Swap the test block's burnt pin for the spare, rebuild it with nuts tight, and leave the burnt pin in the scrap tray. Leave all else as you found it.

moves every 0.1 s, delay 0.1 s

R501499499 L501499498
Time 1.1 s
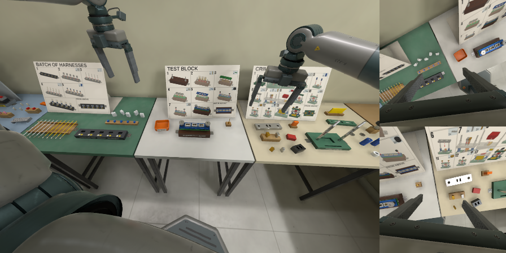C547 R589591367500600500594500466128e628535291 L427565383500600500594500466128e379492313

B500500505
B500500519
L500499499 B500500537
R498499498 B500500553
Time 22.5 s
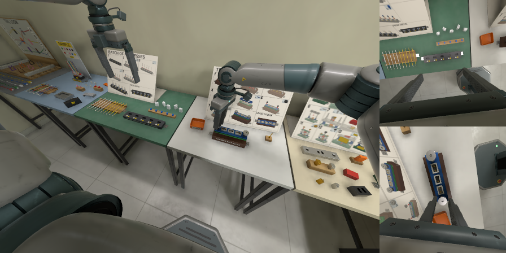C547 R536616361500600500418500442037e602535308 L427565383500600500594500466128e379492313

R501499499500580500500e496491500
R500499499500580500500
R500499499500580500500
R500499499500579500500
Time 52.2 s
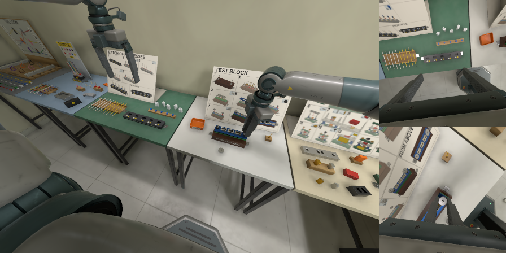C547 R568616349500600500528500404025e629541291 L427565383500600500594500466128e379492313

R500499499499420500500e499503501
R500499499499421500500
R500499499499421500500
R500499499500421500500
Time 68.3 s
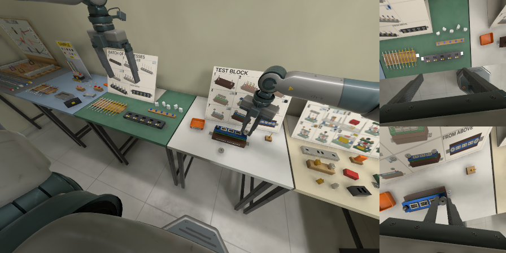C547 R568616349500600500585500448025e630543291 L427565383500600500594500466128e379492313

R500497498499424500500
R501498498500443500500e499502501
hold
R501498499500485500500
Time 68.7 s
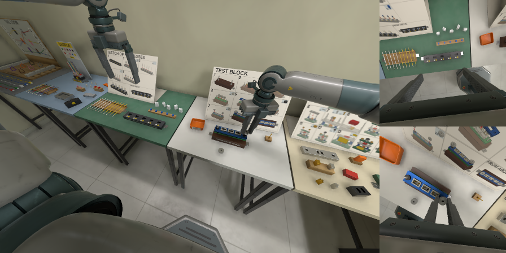C547 R568615349500600500598500518025e630544291 L427566383500600500594500466128e379492313

hold
R500499499
hold
hold
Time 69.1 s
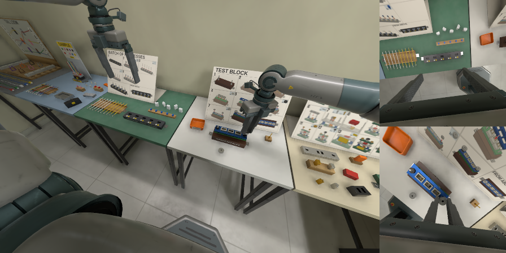C547 R568615349500600500597500526025e630544291 L427565383500600500594500466128e379492313

R500497499
R501493499
R501487498500501500500
R503484495500502500500
R509486487500507500500
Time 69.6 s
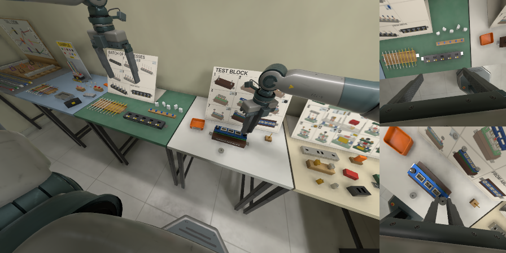C547 R568613349500600500597500526025e630542291 L427565383500600500594500466128e379492313

R517491476500513500500
R527499464500522500500
R536506453500528500500
R541512446500533500500e541506452
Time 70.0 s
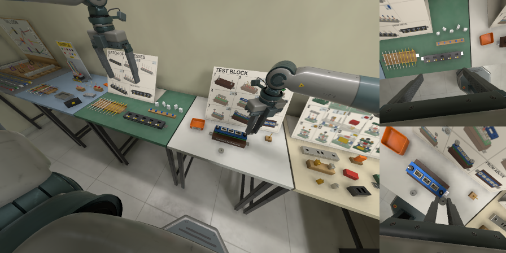C547 R573611342500600500599500511025e637541283 L427565383500600500594500466128e379492313

R543516443500535500500e541507447
R540518446499535500500e537508448
R535521452499535500500e531511453
R528524461499535500500e524513461
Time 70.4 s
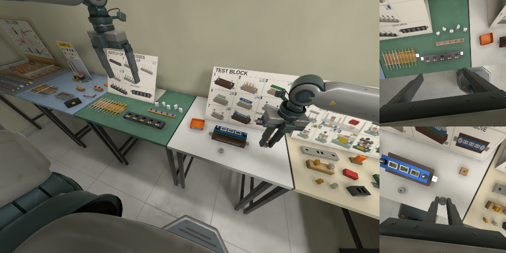C547 R585615327500600501597500475025e649543267 L427565383500600500594500466128e379492313

R521529471499536500500e516516473
R513532481500535500500e510518483
R507533489500532500500e505517492
R503530494500525500500e503518497
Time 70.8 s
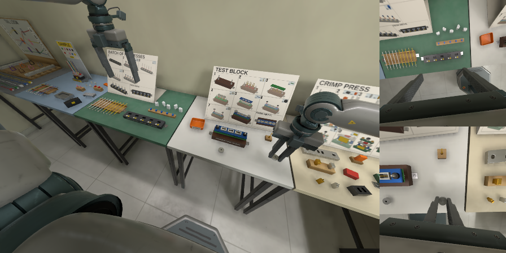C547 R592624318500600500581500442025e653548260 L427565383500600500594500466128e379492313

R501525497500518500500e501514500
R500517498500511500500
R501511499500506500520
R500505499
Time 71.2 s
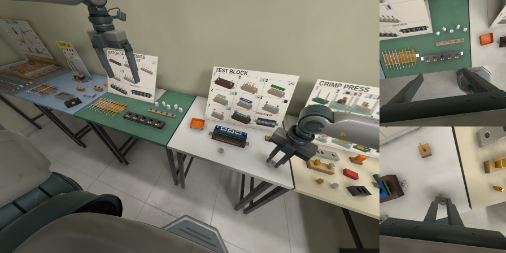C547 R592632317500600499568500427025e654552260 L427565383500600500594500466128e379492313

hold
hold
R500500499
hold
hold
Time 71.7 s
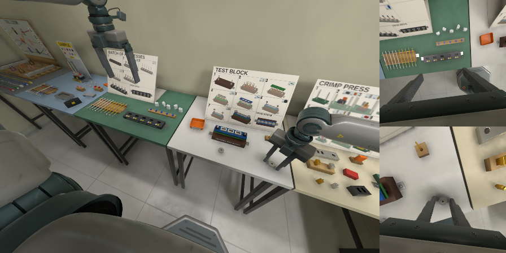C547 R592633317500600499567500426045e654552260 L427565383500600500594500466128e379492313

hold
L499499498
L497499497
L494498495
L490498493500501499500
L487498490
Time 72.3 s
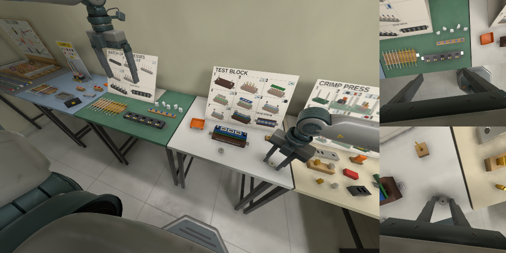C547 R592633317500600499567500426045e654552260 L426565383500600500594500465128e377492312

L484498488500501499500e487505489
L481499486500501498500e484506486
L480499485500502498500e483507484
L479500483500502498500e480510483
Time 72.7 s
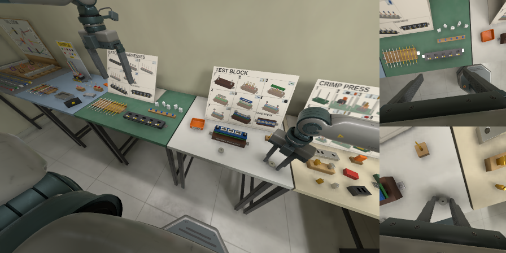C547 R592633317500600499567500426045e654552260 L420565379502600500593498464128e372494307

L478502480500503497500e478513482
L477503478500504497500e476516481
L478505477499505496500e475519480
L479508475499505496500e475522481
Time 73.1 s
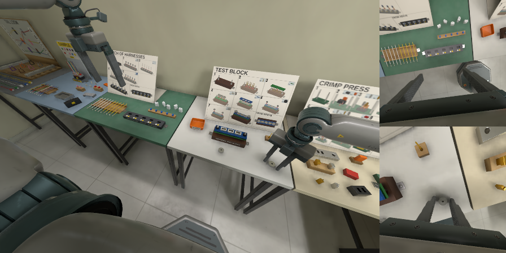C547 R592633317500600499567500426045e654552260 L414566373506600500592495461128e364499301

L482510475499506496500e475526481
L485513474499507495500e475529482
L488514473499509495500e475533483
L492516474499510494500e477535485
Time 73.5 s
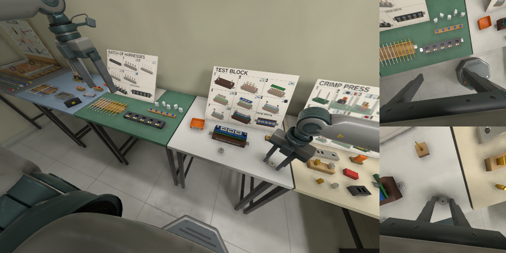C547 R592633317500600499567500426045e654552260 L408569366511599499588490454128e356508295

L496518474500511494500e478539487
L501520475500513494500e481541491
L507520476500514493500e483543494
L512521477500516493500e486544498
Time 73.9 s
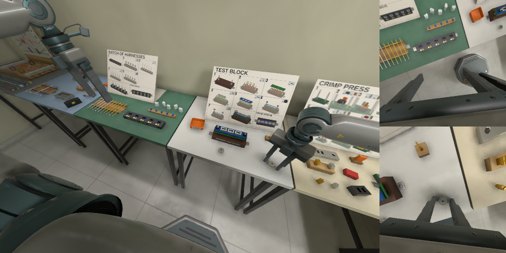C547 R592633317500600499567500426045e654552260 L408575359517598497581484444128e349522291

L516520479501517493500e490545503
L521520480502519494500e493546507
L525518481503520494500e496546510
L529517483503521494500e499547515
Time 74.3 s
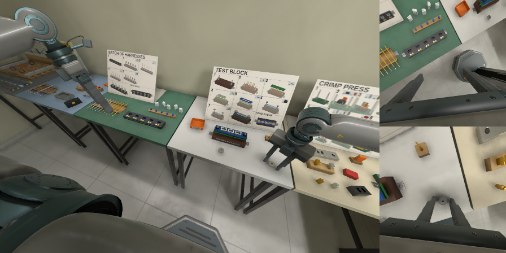C547 R592633317500600499567500426045e654552260 L413582353524597495568480429128e346535291

L532514484504522495500e503546519
L534512485505522495500e507544525
Re501501501 L536510487506523496500e510544527
L537507488506523496500e513541531
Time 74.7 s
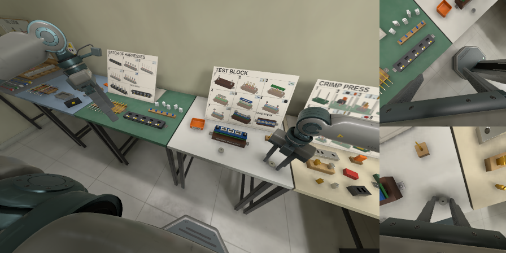C547 R592633317500600499567500426045e654552260 L423586349527596494548480415128e347548297

L538504489507524497500e516536533
L539502490508524498500e519532535
L539500491509524499500e520526535
L538498491509523499500e522521535
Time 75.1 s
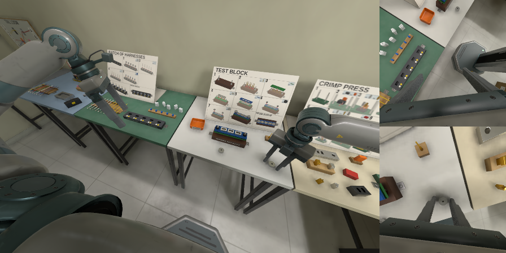C547 R592633317500600499567500426045e654553260 L435587346528596494525487404128e352557306

L536496491509523500500e525515536
L534494492509522501500e523511534
L531493493509521501500e525507533
L529493493509520502500e525504532
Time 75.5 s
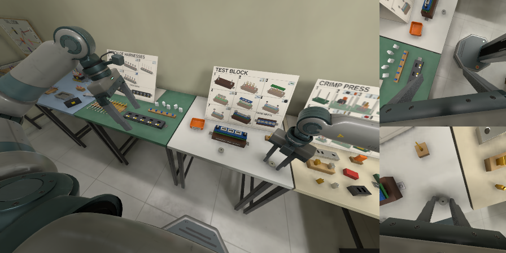C547 R592633317500600499567500426045e654553260 L445586344527596497502496400128e359561316

L527492493509518502500e523502529
L524492493509517502500e523501527
L522492494508515502500e521497524
L519492495508514502500e518498521
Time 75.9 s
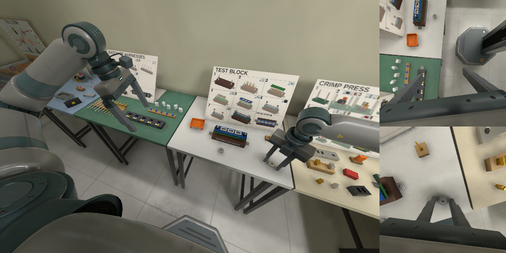C547 R592633317500600499567500426045e654553260 L453584342524597501483506402128e365562324

L516493495507512502500e517495518
L514494496506511502500e515496516
L512494496505509502500e513496514
L509495497504507502500e512496512
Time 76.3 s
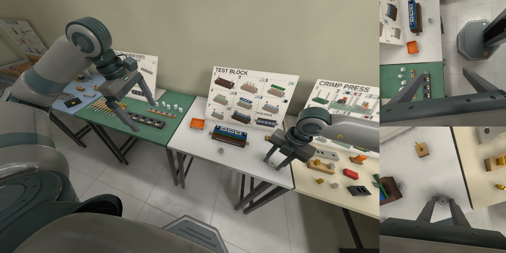C547 R592633317500600499567500426045e654553260 L457583341522597505471512405128e370560330

L507496497504505501500
hold
L502498498
hold
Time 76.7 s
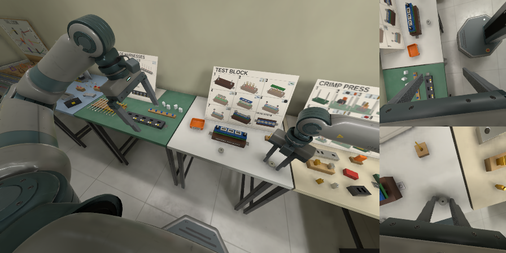C547 R592633317500600499567500426045e654553260 L459582341521597507467514407128e372559331

hold
hold
hold
hold
L500498498
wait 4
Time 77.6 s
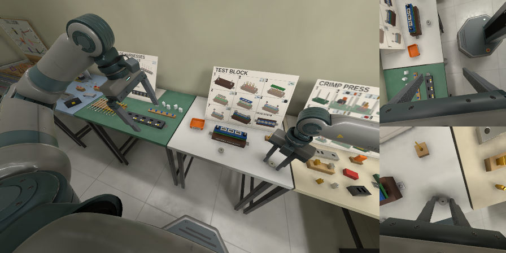C547 R592633317500600499567500426045e654553260 L459582341522597507467514407128e372559331

L506500499500501501460
L513501500500501501460e513498512
L527503503499500502460e524492522
L540506506499500503471e537485530
L554508508498500504500e549476538
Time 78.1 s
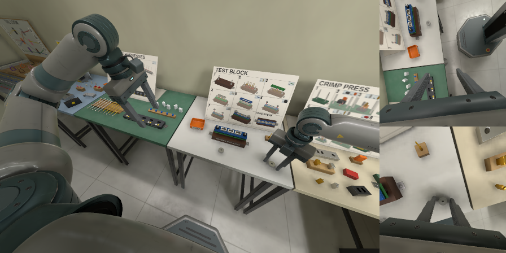C547 R592633317500600499567500426045e654553260 L464582341520598507466513407070e378557337

Re500501501 L565509509498500505500e560471541
L570510510499500506500e571473542
L573510510499500506500e576473539
L574511510499500506500e578480535
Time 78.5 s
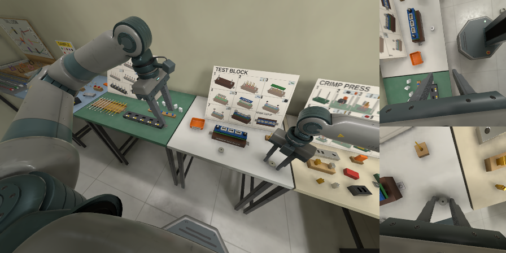C547 R592633317500600499567500426045e653552260 L482585345515599504465509407063e397548349

L574512510499500505500e580485529
L574512510499500505500e582492525
L574511510499500505500e579486519
L574511510499500505500e579486514
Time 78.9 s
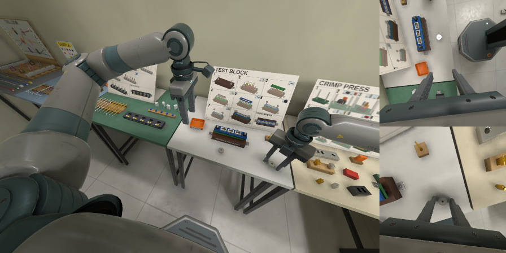C547 R592633317500600499567500426045e653552260 L505589348508600502465505407063e422544358

L573513510499500505500e578489509
L569515510499500504500
L565518510499500503500
L558522508500500502500
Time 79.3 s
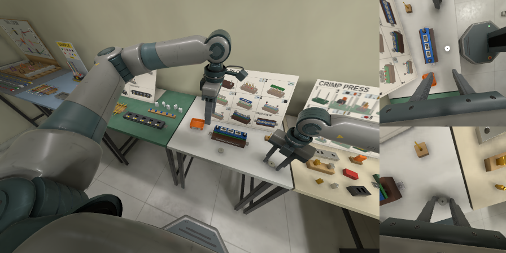C547 R592633317500600499567500426045e653552260 L526593351502600500464501407063e445542360

L552527507500500502500
L544531506
L538534505
L531533505
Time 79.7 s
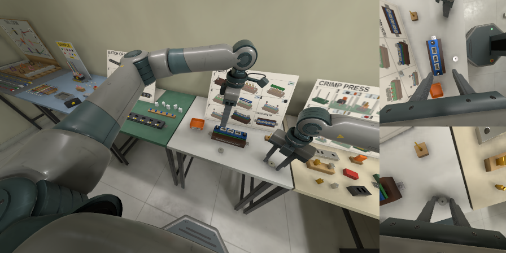C547 R592633317500600499567500426045e653552260 L542602354499600500464499407063e460546359

L524529503
L517522502
L512514501
hold
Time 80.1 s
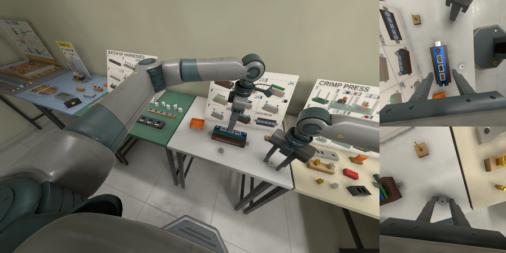C547 R592633317500600499567500426045e653552260 L550610355499600500464499407063e466551358

L503503500
hold
hold
hold
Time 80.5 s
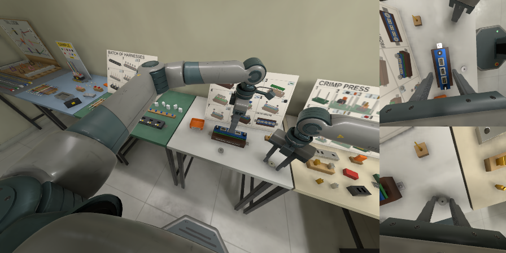C547 R592633317500600499567500426045e653552260 L551612355499600500464500407063e467551358

hold
hold
L497499500
hold
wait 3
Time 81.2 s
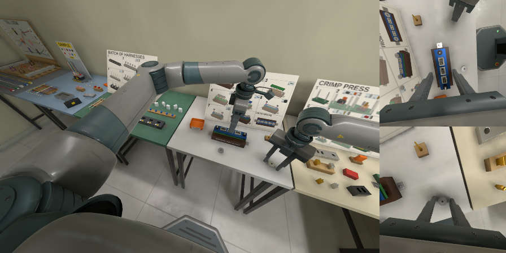C547 R592633317500600499567500426045e653552260 L551612355499600500464500407063e467552358

L499502499
L499505499
L499512499
L499518499
L499524499e499512500
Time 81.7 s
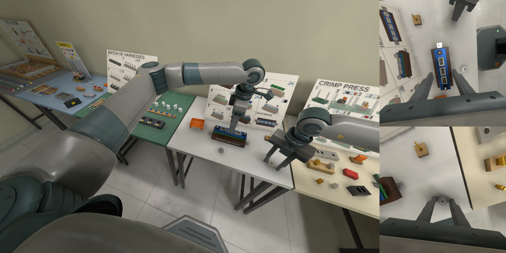C547 R592633317500600499567500426045e653552260 L551614355499600500464500407063e467553358

Re500499502 L499526499
L499523499
L499519499500500499500
L499514499
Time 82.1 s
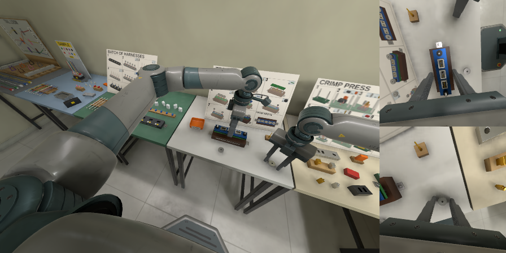C547 R592633317500600499567500426045e653551260 L551621355499600500464500407063e466556358

L499510500
hold
hold
hold
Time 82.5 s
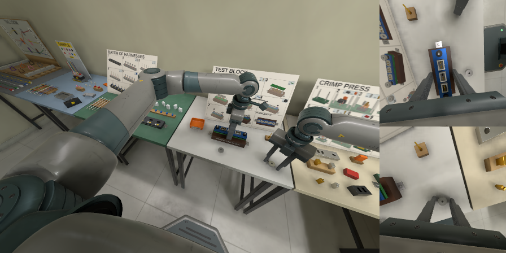C547 R592633317500600499567500426045e653551260 L551624355500600500464500407063e466557358

L498499499500500500466
hold
hold
hold
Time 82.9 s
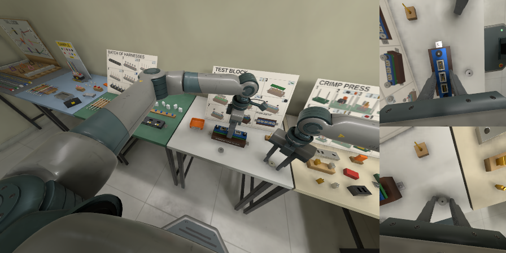C547 R592633317500600499567500426045e653551260 L551625355500600500464500407040e466558358

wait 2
L499495499
R499498500 L499491499
R499495500500502500500 L499482500
R499489500500505500500 L499473500
R499478499500511500500 L499466500
